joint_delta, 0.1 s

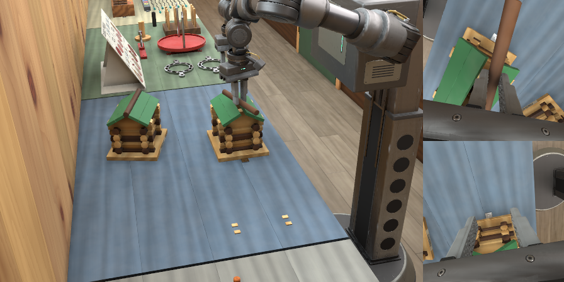R joints 119 29 -113 129 -68 15 97, 418 -197 201, 0 0 -100, -100 -2 0, 49. L joints 116 12 -108 111 -70 19 116, 461 87 208, 0 1 -100, 95 30 0, 16. Torso joints 740. Base. Camera 788 1429 838, -15 -86 -49, -98 19 -4

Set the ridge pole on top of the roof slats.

R500498500500500499502500 L506419514446512521416484 B500500500
